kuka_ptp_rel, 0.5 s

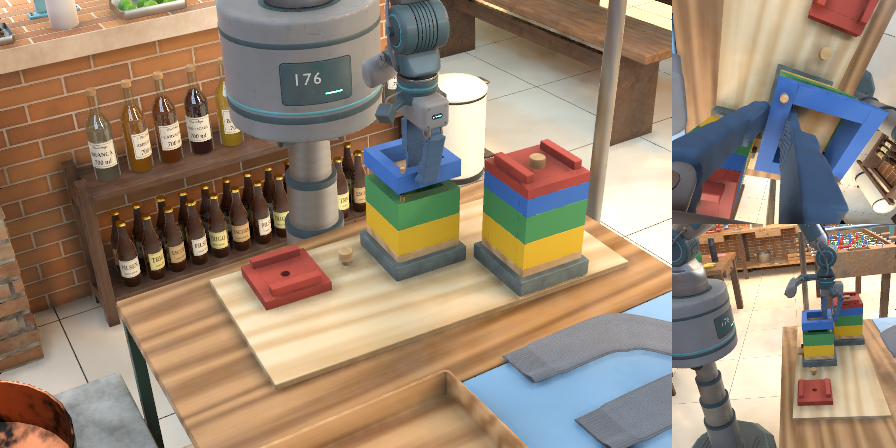R joints -9 48 104 1 29 -94, 562 88 196, -2 0 -100, -97 -22 2, 19. Torso joints 373. Camera 1784 -288 879, -84 16 -52, 22 97 -5

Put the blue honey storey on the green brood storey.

PTP_REL {A1 0.02, A2 1.94, A3 -0.58, A4 0.03, A5 -1.35, A6 -0.06}
GRIP(0.4)
